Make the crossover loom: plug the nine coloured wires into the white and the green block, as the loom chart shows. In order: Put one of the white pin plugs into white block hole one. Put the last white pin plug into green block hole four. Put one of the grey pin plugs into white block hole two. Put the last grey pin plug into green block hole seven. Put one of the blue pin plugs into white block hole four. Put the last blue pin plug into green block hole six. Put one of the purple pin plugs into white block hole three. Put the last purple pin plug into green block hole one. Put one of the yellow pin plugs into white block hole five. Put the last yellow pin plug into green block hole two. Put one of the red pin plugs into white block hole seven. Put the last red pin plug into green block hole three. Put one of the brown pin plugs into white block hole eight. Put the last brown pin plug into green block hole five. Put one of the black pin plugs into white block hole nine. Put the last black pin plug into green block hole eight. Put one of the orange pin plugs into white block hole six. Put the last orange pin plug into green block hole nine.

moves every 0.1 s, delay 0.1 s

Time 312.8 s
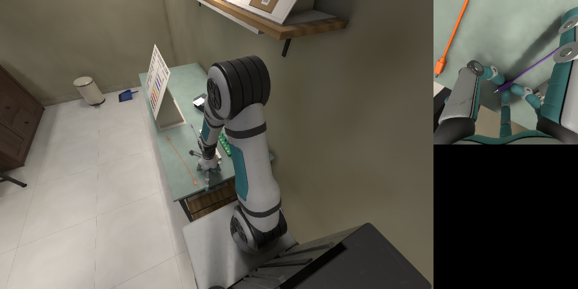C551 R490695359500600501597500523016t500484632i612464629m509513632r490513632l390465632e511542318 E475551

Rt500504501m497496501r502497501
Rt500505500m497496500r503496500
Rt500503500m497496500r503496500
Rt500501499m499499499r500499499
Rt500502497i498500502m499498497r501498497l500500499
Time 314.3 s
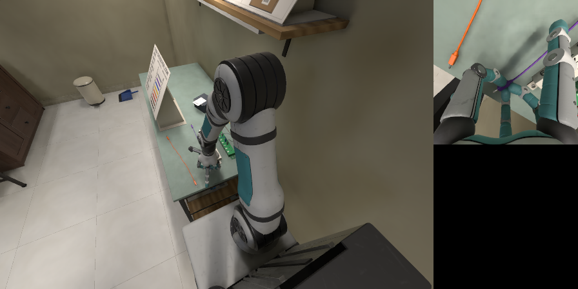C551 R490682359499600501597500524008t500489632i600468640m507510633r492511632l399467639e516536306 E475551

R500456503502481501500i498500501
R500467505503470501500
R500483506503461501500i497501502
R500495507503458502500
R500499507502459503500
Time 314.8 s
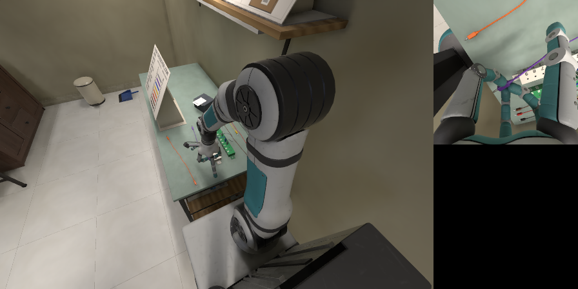C551 R490667362495600504567500574008t500489632i597468641m507510633r492511632l402468641e522532295 E475551

R500499507502460503500
R500499507502461504500
R500500506501461504500
R500500506501461504500
R499501507500461504500
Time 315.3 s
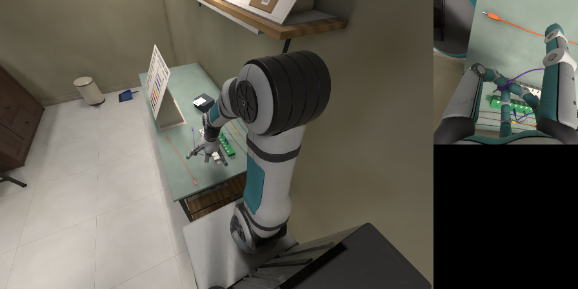C551 R489668366486599500497500600008t500489632i597469642m507510633r492511632l402468641e522533299 E475551

R499507508499460504500
R500517507499461504500
R500528504499473502500
R500537501500487501500
R500533500
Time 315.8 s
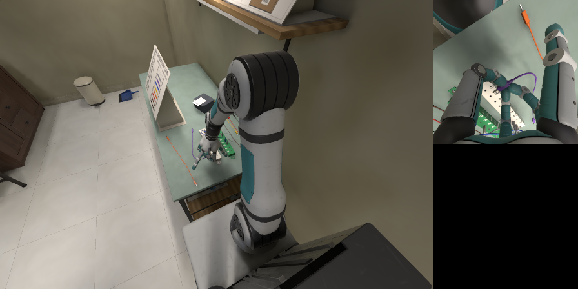C551 R488680368484598489444500583008t500489632i597469642m507510633r492511632l402468641e518539315 E475551

R501524499
R502513499
hold
hold
hold
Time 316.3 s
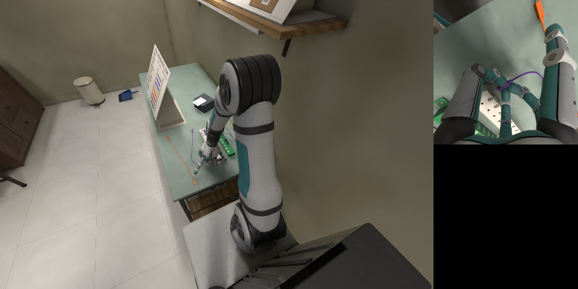C551 R488687368484598490444500583008t500489632i597469642m507510633r492511632l402468641e516542320 E475551

hold
R501505500
R503511501501499499500t500502499m499497498r502499499
R505509502t500501499i501500499r501499499l494498496
R506505502501500499500i502499498m500497498l493499495
R506503503501500500500i503499497l492499494
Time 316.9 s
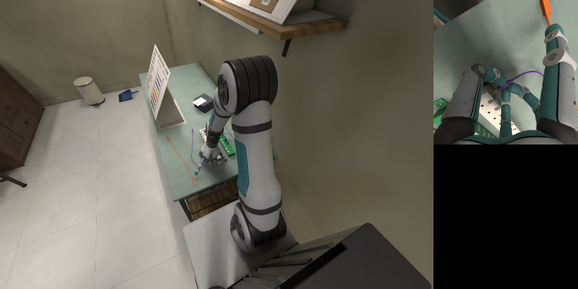C551 R490689369487599491444500583009t500488632i597469641m507510633r493511632l401466640e516543322 E475551

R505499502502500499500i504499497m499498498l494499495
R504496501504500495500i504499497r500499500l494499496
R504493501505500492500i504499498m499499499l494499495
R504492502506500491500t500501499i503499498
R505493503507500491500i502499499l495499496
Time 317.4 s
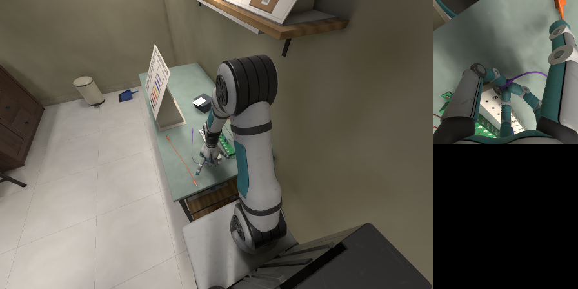C551 R492688371497600498444500583009t500488633i603467637m508509632r493511633l397466637e514541318 E475551

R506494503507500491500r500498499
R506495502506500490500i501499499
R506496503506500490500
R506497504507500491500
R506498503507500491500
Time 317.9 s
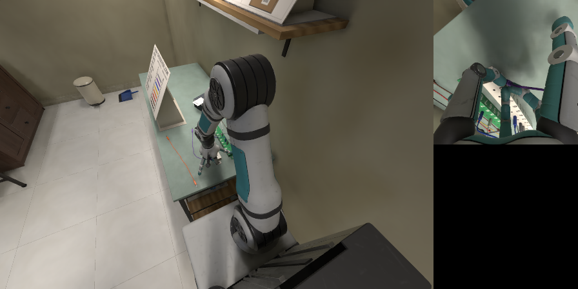C551 R495686373515598510444500583008t500488632i604466636m508509632r492510632l394466636e511540315 E475551

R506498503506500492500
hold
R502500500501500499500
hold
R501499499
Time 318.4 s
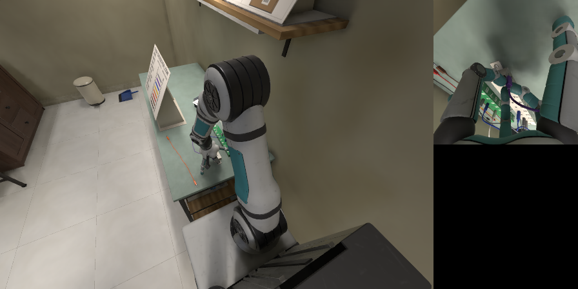C551 R497685375523596517443499582008t500488632i604466636m508509632r492510632l394466636e509541315 E475551

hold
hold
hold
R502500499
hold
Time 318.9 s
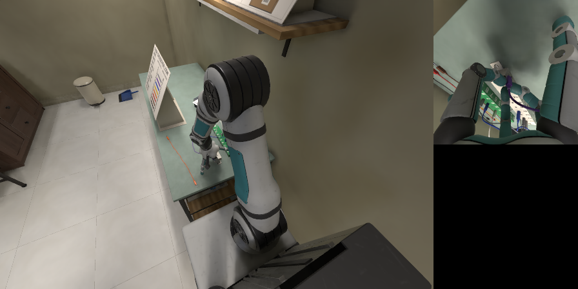C551 R497685374523596517443499582008t500488632i604466636m508509632r492510632l394466636e509540315 E475551

hold
hold
R499493497t500503498i501500499m498498498r502499498l497499497
R496486495t500507495i498501502m496496496r503496496l499499499
R496477494499500501500t500509493i495502504m495493494r505494494l501500501
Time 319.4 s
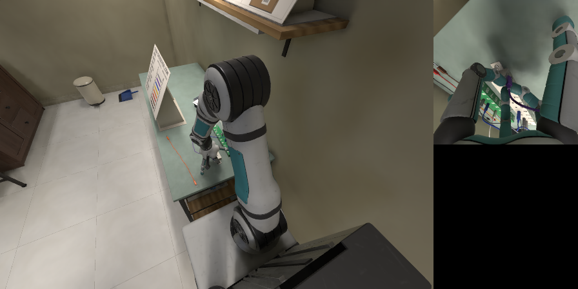C551 R496684373523596517443499582007t500489632i605466636m507510632r493509631l394466636e510539312 E475551

R497469493498500503500i494502504m495493494r504495496l503501502
R495463487496500506500t500508494i494502504m495492494l503501503
R492459480493500509500i493502504l503501502
R490456476492500510500t500508494i493502504l504501502
R489456475493500510500i493502504l502501501
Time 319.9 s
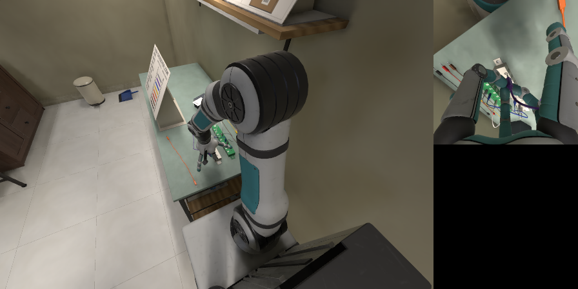C551 R492665366513599510443499582003t500491631i596469642m506511633r496504627l399467640e521531294 E475551

R490458476494500509500
R493460479495500507500
R495463483496500504500
R496465485497500503500
R497465485i499501500m496490493l496498497
